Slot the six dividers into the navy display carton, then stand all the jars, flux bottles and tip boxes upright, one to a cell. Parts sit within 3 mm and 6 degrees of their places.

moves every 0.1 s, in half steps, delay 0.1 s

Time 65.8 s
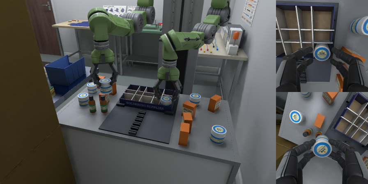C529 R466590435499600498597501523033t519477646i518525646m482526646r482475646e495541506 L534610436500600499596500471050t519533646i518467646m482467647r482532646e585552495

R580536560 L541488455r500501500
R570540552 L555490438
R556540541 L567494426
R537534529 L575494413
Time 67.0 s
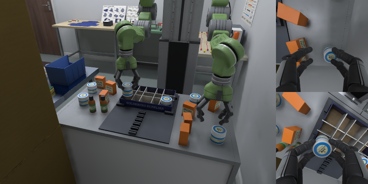C529 R487604450500600500597500523033t519477646i518525646m482526646r482475646e506552525 L572609391499600501596501471051t519534646i518466646m482466647r482534646e592542466

L521508479
L507506492
L502504499
L499502503
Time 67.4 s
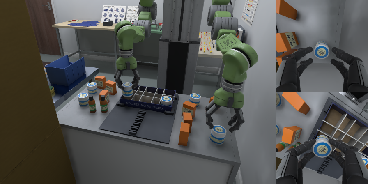C529 R487604450500600500597500523033t519477646i518525646m482526646r482475646e506552525 L578611385500600500596500471051t519534646i518466646m482466647r482534646e594540461

hold
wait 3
L501498502
R498500501 L499498503
Rt499511497i501482494m501483495r501516495
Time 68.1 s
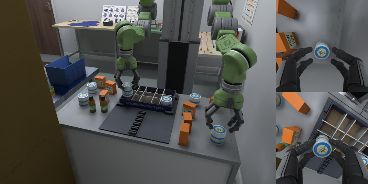C529 R487604450500600500597500523033t519477646i518525646m482526646r482475646e506552525 L577611385500600499596500471051t519534646i518466646m482466647r482534646e594540461

hold
hold
R499504503 L499506503502500499500
R497510503497500499500 L499514503t500498500i500502500m500503500r500497500
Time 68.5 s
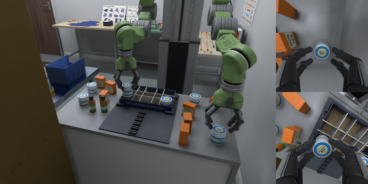C529 R487604450500600500597500523033t519476646i518525646m482526646r482475646e506552525 L577611385500600499596500471051t519534646i518466646m482466647r482534646e594540461

R497524503 L499524503t500495500i500505500m500505500r500495500
R499536503 L501528502m500505500
R501542502 L501524502t500496500i500505500m500505500r500495500
R501542502 L502516504t500496500i500505500m500505500r500495500
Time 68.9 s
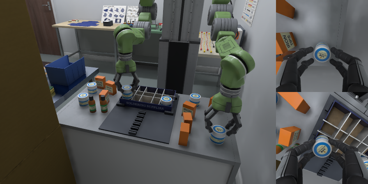C529 R486609450501600499597500523033t519476646i518525646m482526646r482475646e506555526 L577616385500600501596500471044t519530646i518470646m482470647r482530646e593541460

R501530502 Lt500496500i500505500m500505500r500495500
R501518502 Lt500499500i500505500m500505500r500495500
Lt500498499i500504499m500505498r500496499
Ri501483494m501483494r501516495 Lt500493498i500511497m500511496r500489497
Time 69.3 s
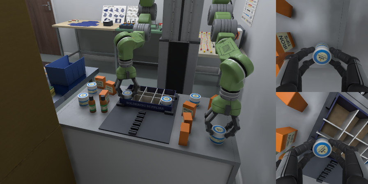C529 R486616450500600499597500523033t519476646i518525646m482526646r482475646e506557526 L577618385500600500596500471037t519527647i518473647m482474647r482526647e593542460

Ri501483494m501483494r501516495 Lt500487496i500517494m500517494r500482494
Ri501483495m501483495r501516495 Li500517494m500518494r500482494
Ri501483495m501484495r501517495 Li500517495m500517495
Ri501483495m501484495r501517495
Rt500509497i501487496m501487496r501513496 L501496502
Rt500503499i500496499m500496499r500504499 L501484502
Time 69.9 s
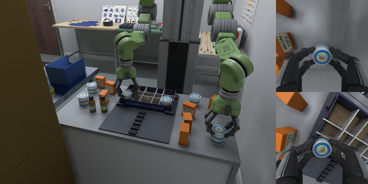C529 R486616450500600499597500523033t519476646i518525646m482526646r482475646e506557526 L577618385500600500596500471034t519525646i518475646m482476646r482525646e593542460

Rt500499500i500501500m500501500r500499500 L498468501
Rt500499500i500501500m500501500r500499500 L498454501
Rt500498500i500501500m500501500r500498500 L497446503
Rt500498500i500502500m500502500r500498500 L493442510
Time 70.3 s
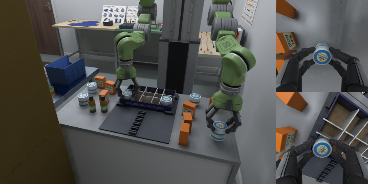C529 R486616450500600499597500523037t519474646i518527646m482528646r482473646e506557526 L577612385500600500596500471034t519525646i518475646m482476646r482525646e593541460

R500498504t500493500i500505500m500506500r500495500 L482444519
R499490503i500507500m500507500r500493500 L463446534
R499480503m500504500r500495500 L443450550
R499472503i500502500m500501500r500498500 L423460568
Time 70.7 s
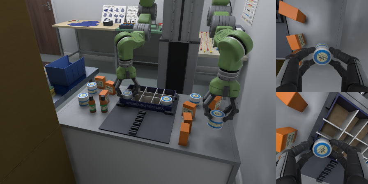C529 R486615450500600499597500523048t519468646i518532646m482533646r482468646e506557526 L572601390500600500596500471034t519525646i518475646m482476646r482525646e592539464

R499468503 L409472581
R490468498500494500500 L400484589
R479470492500488500500t500502500i500498500m500498500r500502500e495492489 L397490593e467506548
R458472484500476500500t500508500i500492500m500492500r500508500 L395496593e466506546
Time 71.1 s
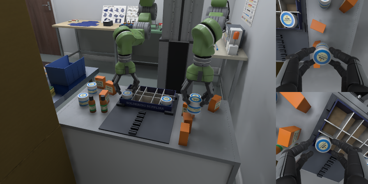C529 R485609450500600499597500526050t519467646i518533646m482533646r482467646e505555525 L554596406500600499596500471034t519525646i518475646m482476646r482525646e587541474

R436474474500464500500t500511500i500489500m500489500r500511500 L394502592e466508542
R412478465503452501500t500501500i500498500m500498500r500502500 L394508592
R399480460501444502500t500505498i500492498m500492498r500508498 L395510593
R391484457499438503500t500503500i500497500m500497500r500503500 L398510590
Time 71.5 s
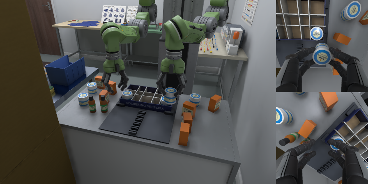C529 R471604444501600500586499551036t519474646i518526646m482526646r482474646e500550517 L532596424501600500596499471034t519525646i518475646m482476646r482525646e580543484

R391488457499440503500i500497501m500497501r500503501 L404514585
R407492465499448503500i500499500m500499500r500501500 L422518570
R431494474498460501500t500506498i500490497m500490497r500510497 L443522554
R459498483499474503500t500501500i500499500m500498500r500502500 L465520535
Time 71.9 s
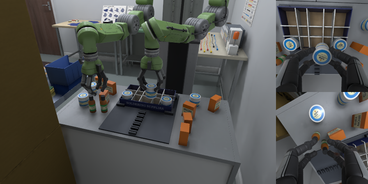C529 R450603436501600501560499580027t519479646i518521646m482522646r482479646e488542504 L514600440501600500596499471034t519525646i518475646m482476646r482525646e572545490

R480498489499486503500t500504499i500495499m500495499r500506499 L483518521
R495502498t500497501i500504502m500504502r500495502 L495512509
R500504500 L502508504
R501502502
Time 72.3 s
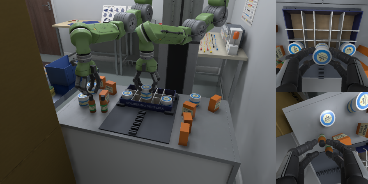C529 R445603434501600501552499585022t519480646i518518646m482519646r482482646e484539501 L510604443501600500596500471034t519525646i518475646m482476646r482525646e570547491

R501498502498500501500
Ri500501500
hold
L503498501
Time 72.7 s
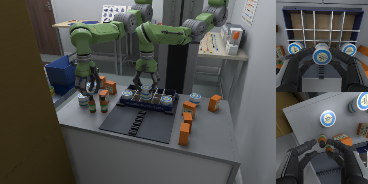C529 R445604434500600500552500585027t519479646i518521646m482521646r482478647e484540501 L510604443500600500596500471034t519525646i518475646m482476646r482525646e570547491

hold
R505498502 L504498500
R507498501
L504498500
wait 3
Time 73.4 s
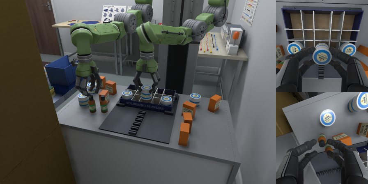C529 R446604434500600500552500585027t519479646i518521646m482521646r482478647e485540501 L510604443500600500596500471034t519525646i518475646m482476646r482525646e570547491

R503506501 L501504502498500501500
R503516501 L501510502
R503532503 L503524501
R501540502t500502500i500498500m500498500r500503500 L503534501
R501546502t500504500i500496500m500495500r500505500 L503542501
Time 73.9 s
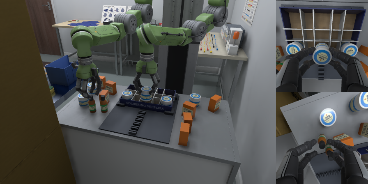C529 R446607434500600500552500585027t519479646i518521646m482521646r482478647e484541501 L510607443500600500596500471034t519525646i518475646m482476646r482525646e571548491

R503542501t500504500i500496500r500505500 L503540501498498501500
R503530503t500504500i500496500m500495500r500505500 L503532503
R503516503t500504500i500496500m500496500r500505500 L503518503
Rt499500500i500499500m500499500r500502500 L503506503
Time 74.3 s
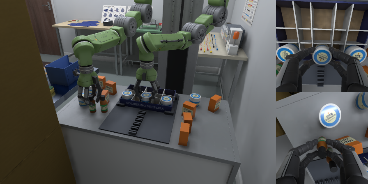C529 R446616434500600500552499585018t519483646i518517646m482516646r482484647e484544501 L510615443500600499596499472034t519525646i518475646m482476646r482525646e571551492

Rt500504499i500493498m500493498r500507498 L503502501
R503498501t500509497i500487495m500487495r500513495 Lt499489497i501517495m501516496r501482494
Rt500513495i500482493m500482492r500518492
Rt500510496i500485494m500485494r500515493
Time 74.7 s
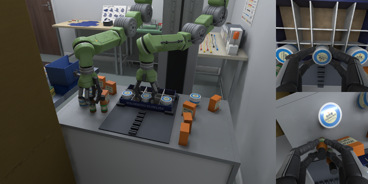C529 R446617434500600500552500585010t519487646i518513645m482511645r482489646e484545501 L510616443500600499596500472034t519525646i518475646m482476646r482525646e571552492

Ri500487495m500490496r500512495
Rt499507497i500489496m500493497r500510496
Rt499506498i500491497m500495498r500508497
Rt499504498i500492497m500496498r500506497 Lt500491498i501513497m501512497r501486496
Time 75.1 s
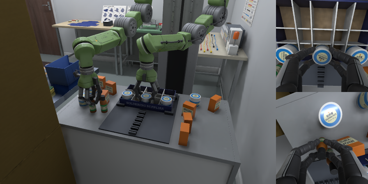C529 R446617434500600500552500585008t519488646i518512645m482508645r482490645e484544501 L510616443500600499596500472034t519525646i518475646m482476646r482525646e571552492

Ri500493497m500496498r500505498 Lt500497499i500504499m500504499r500495499
R501496502m500497498r500504498 L503500503t500501500i500499500m500499500r500501500
R501484502m500496498r500505498 Lt500501500i500499500m500499500r500501500
R503466501t500506498i500491496m500494498r500507497 Lt500502500i500499500m500499500r500502500
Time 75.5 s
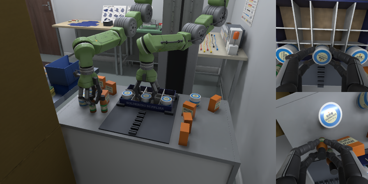C529 R446617434500600500552500585009t519487646i518512646m482510645r482490645e484544501 L510616443500600499596500472036t519526646i518474646m482475647r482526646e571552492

R503438501t500508497i500489495m500492497r500509496 Lt500502500i500498500m500498500r500502500
R505416502i500488495r500510496 L503498501t500505500i500494500m500493500r500505500
R512398503500502500500i500489495r500509496 L503490501t500505500i500494500m500492500r500506500
R525394506502504499500t499507497i500490496r500508497 L503478501m500495500r500504500
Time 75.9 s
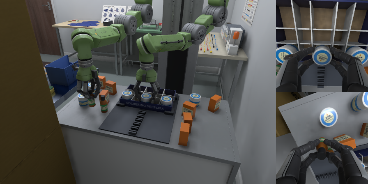C529 R446606434500600499552501585008t519488645i518512645m482509645r482490645e485541501 L510616443500600499596500472042t519529646i518471646m482472647r482529646e571552492

R547412512502508499500t499506497m500494498 L503472501
R569440517502512499500i500491496r500507497 L503472501
R593466522502518499500m500495498 L507474492
R609482523502520499500i500490496m500494498 L514478483t499498500i500502500m500503500r500498500
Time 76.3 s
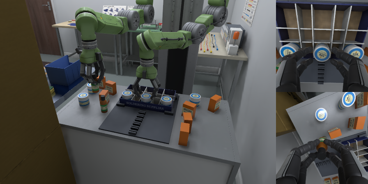C529 R454589436500600499557501582008t519488645i518512645m482509645r482490645e489537505 L510611443500600499596500472050t519533646i518467646m482467647r482533646e571551492

R622496526502522499500t499507497i500489495m500493497r500509496 L525484462t499499500i500503500r500497500
R627506528502524499500t499508497i500488495m500492497 L536488444t500495500i500509499m500509499r500491499
R630514529502524499500 L549492423t500501500i500500501m500501500r500499500
R630520529501524497500 L557494408t500495500i500506499m500507499r500494499
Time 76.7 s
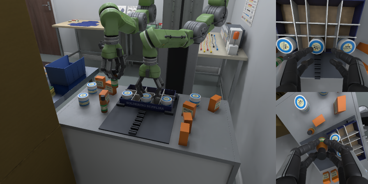C529 R477587441499600499569501573008t519488645i518512645m482509645r482490645e500541513 L514608436500600499596500472044t518531646i518471646m482471646r482529646e572549488

R630524529501524497500 L562496400500500500500t500500501i500498501m500498501r500502501
R630526529501524497500 L564494394m500498500
R625528529502522499500t500507497i501489496m501493497r501508497 L565496392e508462431
R616528529502522499500e528504527 L566496393i500499500e505474458
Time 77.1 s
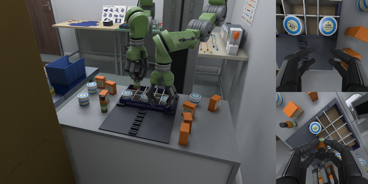C529 R502592446499600499580501560008t519488645i518512645m482509645r482490645e509548522 L526607416500600500596500472042t518529647i518472647m482472647r482528647e573545477

R597530524501518497500 L563498397500498500500e507460424
R574528519501514497500 L559498403e507448422
R547526512501508497500i501490496m501494498r501507497 L549496419
R527522507t499506497i501490496m501495498r501507497 L536496440
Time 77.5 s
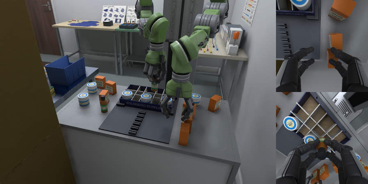C529 R522598451499600500587501549008t519488645i518512645m482509645r482490645e514551526 L539607394500600501596500473043t518530647i518471647m482471646r482529647e575536461

R511518504499502498500i501490496m501495498r501507497 L523496463
R504516505i501490496m501495498 L513498481
R502512504t499507497i501489495m501493497r501508497 L506502495
R502508504t499508497i501488495m501492497r501509497 L502502499
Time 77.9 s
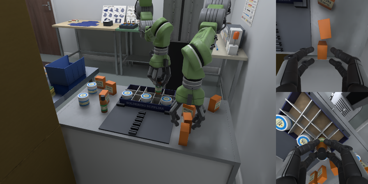C529 R526602451500600500588500548009t519488645i518512645m482509645r482490645e515553527 L545607385500600501596500473043t518530647i518471647m482471646r482529647e576530454

Ri501487494m501492496r501509496
Ri501487495m501492497r501509496
Ri501488495m501492497r501509496
Ri501489495m501493497r501508497
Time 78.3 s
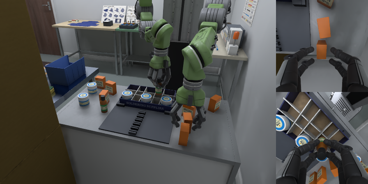C529 R526603451500600500588500548008t519488645i518512645m482509645r482491645e515554527 L545608384500600500596500473043t518530647i518471647m482471646r482529647e576530453

hold
Rt499507497i501489495m501494497r501507497
R497500503i501490496m501494498r501507497 L501498506
Ri501490496m501494498r501507497
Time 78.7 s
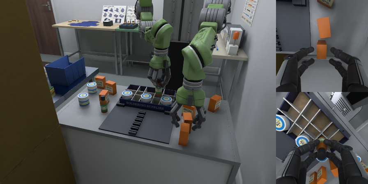C529 R526603451500600500588500548008t518488645i518512645m482509645r482490645e515554527 L545608384500600500596500473043t518530647i518471647m482471646r482529647e576530453

Ri501490496m501494498r501507497
Ri501490496m501493497r501507497
L500498504
hold
R501500502i501490496m501494497r501507497 L500500504
R501504502 L501506502
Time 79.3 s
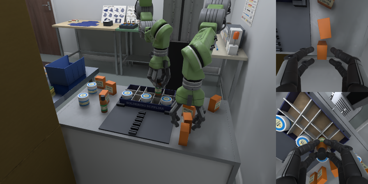C529 R525603452500600500588500548008t518488645i518512645m482509645r482490645e515554527 L544608385500600500596500473043t518530647i518471647m482471646r482529647e576531454

R501514502498500501500 L501514502t500494500i500505500m500504501r500494500
R501528502 L502522504
R501540502i501489496m501493498r501507497 L502522504t500494500i500505500m500505500r500494500
R501544502e500508500 L501516502t500494500i500505500m500506500r500494500
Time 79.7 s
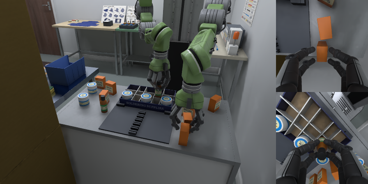C529 R525608452500600499588500548008t518488645i518512645m482509645r482490645e515555528 L544612385500600500596500473034t518524647i518475647m482474647r482524647e576531453

R501538502e500506500 L501508502t500494500i500505500m500506500r500494500
R501528502 Lt500499500i500501500m500502500r500499500
R501514502 Lt500495497i500508497m500508497r500493497
R501504502i501490496m501494498r501506498 Lt500490496i500515495m500515495r500486495
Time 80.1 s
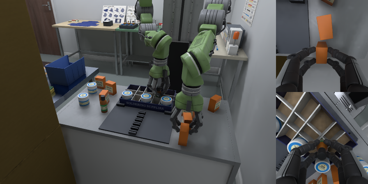C529 R526615451500600499588500548008t518488645i518512645m482509645r482491645e515557528 L544613384500600500596500473029t518522647i518476647m482476647r482522647e576532453

R499504503 Lt500486495i500519493m500519493r500480492
Rt500506498i501491496m501495498r501505498 Lr500481493
Ri501491496m501495498r501505498
Rt500503499i500495498m500497499r500503499
R499502503t499500500i500500501m500500501r500501500
Rt500499500i500501500m500501500r500499500
Rt500498500i500501500m500502500r500498500
Rt500498500i500502500m500502500r500497500
Rt499497500i500503500m500503500r500497500
